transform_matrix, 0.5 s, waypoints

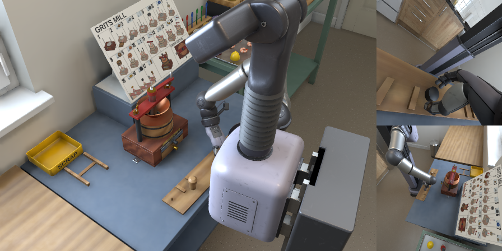R 249 -369 788, 0 -1 -100, -77 64 -1, 44, tips 13 11 105, 20 67 105, 5 68 106, -8 34 56. Base. Camera -55 506 1795, 32 -65 -69, -90 -44 -1
matrix: -0.642 -0.767 0.004 0.249 -0.767 0.642 -0.007 -0.369 0.003 -0.007 -1.000 0.788; gripper: 0.044; thumb: 0.013 0.011 0.105; index: 0.020 0.067 0.105; middle: 0.005 0.068 0.106; ring: -0.008 0.034 0.056
base: 0.000 0.000 0.000

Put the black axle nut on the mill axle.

matrix: -0.643 -0.766 0.005 0.250 -0.766 0.643 -0.007 -0.369 0.002 -0.009 -1.000 0.783; gripper: 0.034; thumb: 0.013 0.016 0.105; index: 0.020 0.063 0.105; middle: 0.005 0.063 0.106; ring: -0.008 0.034 0.055
